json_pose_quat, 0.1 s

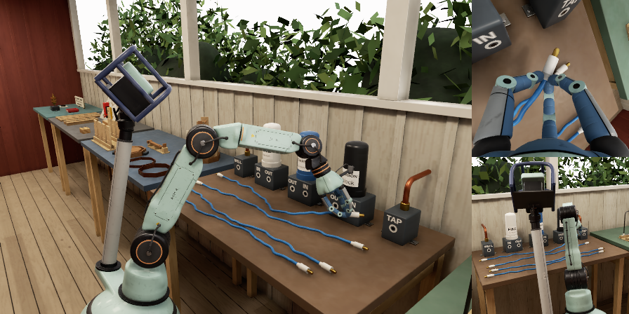R 519 -354 93, 23 -49 -84, -84 -54 9, 4, tips 0 -21 145, 4 1 146, -5 -1 146. Base. Camera -387 -959 607, 58 76 -29, 79 -61 -2
{"arm": {"position": [0.519, -0.354, 0.093], "rotation": [0.170, 0.847, -0.451, 0.225], "gripper": 0.004, "thumb": [0.000, -0.021, 0.145], "index": [0.004, 0.001, 0.146], "middle": [-0.005, -0.001, 0.146]}, "base": [0.000, 0.000, 0.000]}

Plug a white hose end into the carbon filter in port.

{"arm": {"position": [0.511, -0.346, 0.092], "rotation": [0.135, 0.899, -0.338, 0.244], "gripper": 0.052, "thumb": [0.000, 0.016, 0.120], "index": [-0.037, -0.022, 0.094], "middle": [0.038, -0.022, 0.093]}}
